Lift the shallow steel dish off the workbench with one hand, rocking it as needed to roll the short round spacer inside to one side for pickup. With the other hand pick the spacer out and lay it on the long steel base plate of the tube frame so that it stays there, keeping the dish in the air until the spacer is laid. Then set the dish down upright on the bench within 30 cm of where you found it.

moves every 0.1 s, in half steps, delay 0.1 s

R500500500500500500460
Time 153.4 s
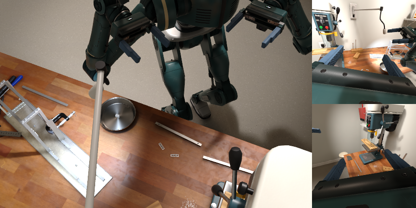C560 R496664385565518427431474432110e438726420 L560664399432507427428516568110e641721445

R491510500504502498460
R477524498508508498460
R459544494515514495460
R445560492521518494460e511548535
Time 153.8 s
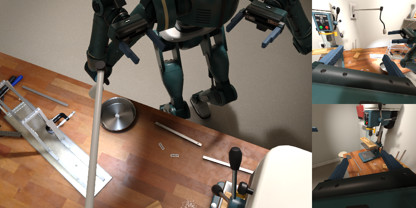C560 R492668385563520425428478434087e439728420 L560664399432507427428516568110e641721445

R434572493525522492460e497548566
R430574495527524491462e487542585
R431574497528524493500e490536583
R433572496528524493500e494528581
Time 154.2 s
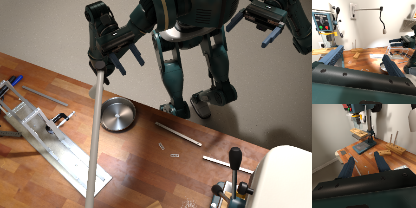C560 R480681383553529421419492442056e439739433 L560664399432507427429516568110e641721445

R434572497527524491500e493522584
R436572501527524491500e496518576
R438572502528524493500e499512570
R439568504528524493500e498504568
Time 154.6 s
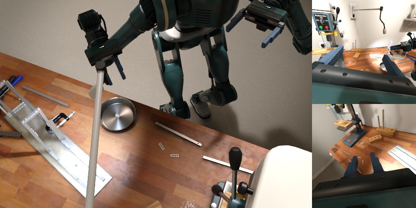C560 R464698383540545420409510460036e438744450 L560664399432507427429516568110e641721445

R443568506527524491500e502504557
R444568508527526491500e505504549
R446568509528524493500e497494557
R448566513528524493500e496490554
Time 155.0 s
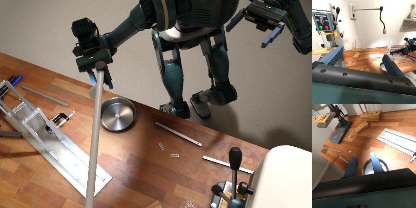C560 R451713384529558424404522481036e439746463 L560664398432507427428516568110e641721445

R452564515525524492500e500494540
R454564514527524491500e503498528
R452566515527524491500
R454566516528524493500e500492527
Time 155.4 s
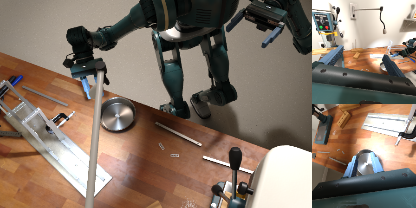C560 R442726386521570431404529500036e439744473 L560664399432507427428516568110e641721445

R461572515526522494500e494480541
R468580512523520493500e497486539
R481578507517516494500
R500560500508508498500
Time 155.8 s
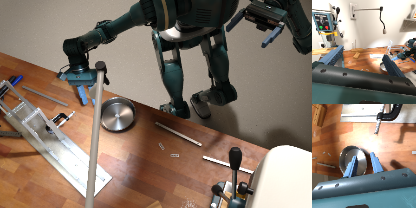C560 R433742389515581443408533522036e439742480 L560664399432507427428516568110e641721445

R508538498
R504514500
R501502502500500500500
hold
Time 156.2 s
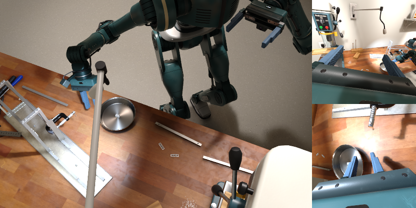C560 R433751389514583445409533526036e441744482 L560664399432507427428516568110e641721445

R500500500500500500492
R509506500
R521516503
R528524502
R525532501
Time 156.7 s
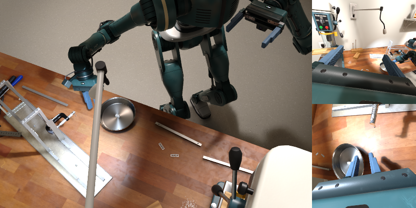C560 R435752390514583445409533526028e442744483 L560664399432507427428516568110e641721445

R517536498
R513534498
R508522498
hold
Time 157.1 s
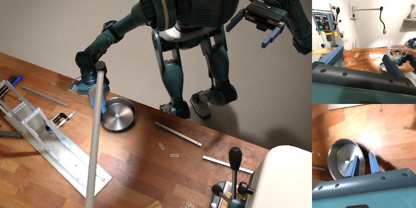C560 R439759390514582445409533526028e446747486 L560664399432507427428516568110e641721445

hold
R500500500500500500472
hold
hold
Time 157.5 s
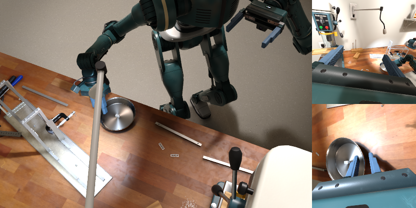C560 R440760389514582445409533526028e447747486 L560664399432507427428516568110e641721445

hold
hold
hold
hold
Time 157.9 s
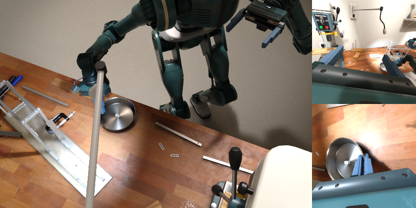C560 R440760389514582445409533526005e447747486 L560664399432507427428516568110e641721445

hold
R504482498 L501510493507496501460
R508460494 L504522485513490503460
R521436483 L508534476519486502460
R533424477 L511544468526482503460
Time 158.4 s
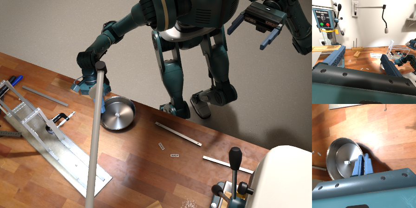C560 R441757389513583445409532527005e445746484 L560666397434509425426512566095e640721444

R552436465500498500500 L511550463530480503460
R568460453500496500500 L510550466531480504460
R580478446499494498500 L510550466531480504468
R586488448499494498500 L510550466530480503500
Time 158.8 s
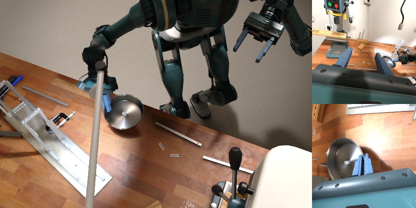C560 R451744382513583446408531525005e437742472 L563676390445525420417497556059e638722443

R588492452499494498500 L510550466530480503500
R590492452499494498500 L511550468530478503500
R593490458499494498500 L511552468529478504500
R597490461498494496500 L511552468530480505500
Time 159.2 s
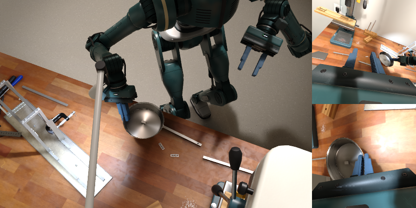C560 R468743372515583447408531522005e432738456 L564686383455540420411485543036e635722441

R599492466498494496500 L511552468531480504500
R599492470499494498500e503464411 L510550470530480503500
R600490477499492498500e515468410 L508550471530480503500
R602490480e531484411 L507556470531478504500
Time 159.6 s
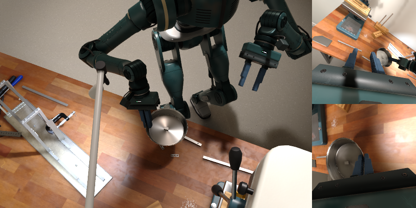C560 R488742365517583447407531519005e431729437 L567697376465556425406474524036e631721439

R605492486498494496500e556510416 L504560469531478504500
R606492489498492496500e577532421 L505564470529480504500e492490493
R606492494498492496500 L502570472529482504500e495490494
R599492497501494497500 L500572473526482503500
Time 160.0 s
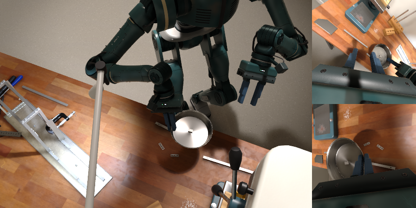C560 R510740361519583448406531515005e442730418 L568709369474572435405468502036e627720437

R579492501501494497500e563510453 L494566479520486504500
R554494500e533494468 L493552486513490503500
R530496501e512492483 L495528494
L497508499502498499500
